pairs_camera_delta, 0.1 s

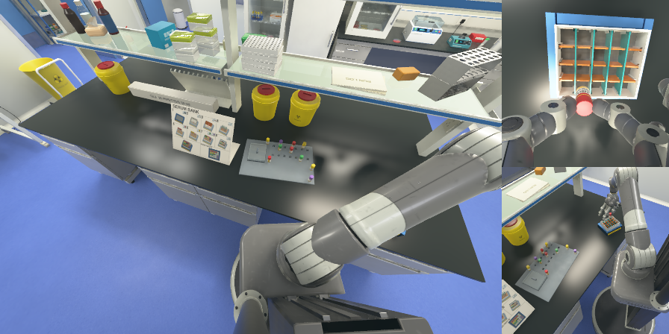R 762 172 788, -4 52 85, -75 -58 32, 16, tips 0 -22 175, 30 95 177, 0 17 178, -30 95 176. Base. Camera 891, 0 -56 -83

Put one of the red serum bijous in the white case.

position x=+0 y=+6 z=+9 rotation rx=+1.5 ry=+0.0 rz=+0.0 grip=-15 thumb thumb_x=+0 thumb_y=+8 thumb_z=-3 index index_x=+0 index_y=+0 index_z=+0 middle middle_x=+0 middle_y=-14 middle_z=-5 ring ring_x=+0 ring_y=+0 ring_z=-1 | base forward=+0 left=+0 turn_left=+0.0
